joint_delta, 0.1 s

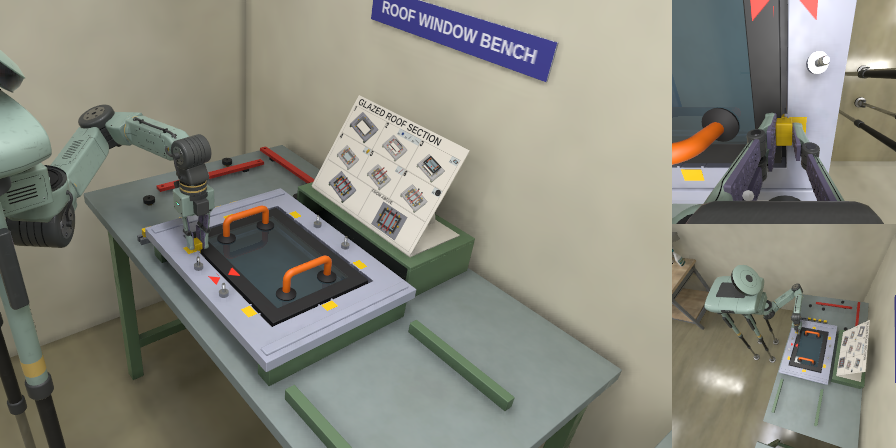R joints -46 100 70 132 -110 -97 8, 532 -127 110, 0 0 -100, -99 13 0, 19. Torso joints 604. Base. Camera -147 -1172 953, 64 55 -53, 69 -72 8

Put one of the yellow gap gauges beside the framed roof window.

R500499502501502501500512 B500500500
